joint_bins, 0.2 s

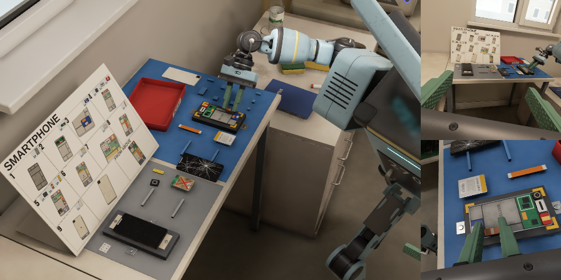R joints -31 31 79 109 -73 81 -64, 179 -607 47, 60 28 -75, 42 -91 0, 23. L joints 54 29 -2 135 -81 68 -29, 411 107 252, 17 -98 -7, -98 -16 -9, 110. Torso joints 315. Base. Camera 986 257 1081, -45 -54 -71, -76 65 -1

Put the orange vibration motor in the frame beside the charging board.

128 128 127 128 128 128 127 48 128 128 128 128 128 128 128 255 128 128 128 128
